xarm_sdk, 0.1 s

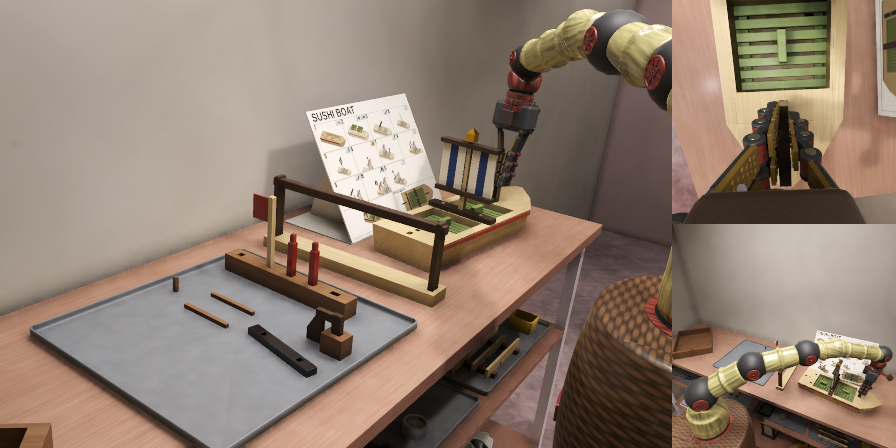R 494 -675 118, 4 12 -99, 97 -25 1, 8. Camera 133 919 562, 42 -84 -35, -88 -47 8
arm.set_servo_cartesian([494.0, -675.2, 118.3, 179.7, -7.1, 75.6])
arm.set_gripper_position(54)

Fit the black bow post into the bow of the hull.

arm.set_servo_cartesian([492.9, -673.5, 108.3, 180.2, -7.5, 75.5])
arm.set_gripper_position(0)
